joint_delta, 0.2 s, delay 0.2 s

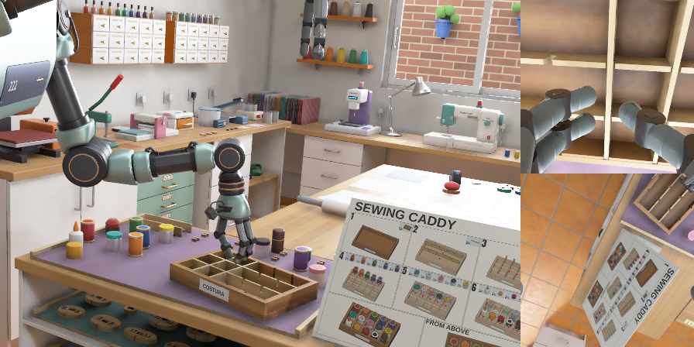R joints 108 -22 6 7 -113 -66, 624 3 1413, 0 0 -100, 0 100 0, 126, tips 0 -75 146, 12 74 147, -12 74 147. L joints 12 8 90 7 -96 -43, 510 285 929, 11 0 -99, -73 68 -8, 17, tips 0 18 145, 12 -16 147, -12 -16 147. Torso joints 882. Base. Camera 513 -1154 1436, 3 98 -21, 100 -1 7

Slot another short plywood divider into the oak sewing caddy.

R493499515498492501500 L491527507524500495501t500500500i500500500m500500500 B500500500
